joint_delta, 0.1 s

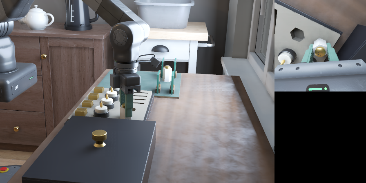R joints 20 60 64 0 57 -50, 622 -273 66, 0 0 -100, 50 -86 0, 34. Torso joints 435. Base. Camera 800 -1253 464, -14 94 -32, 99 15 1

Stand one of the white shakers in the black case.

R500500500500500500510 B500500500
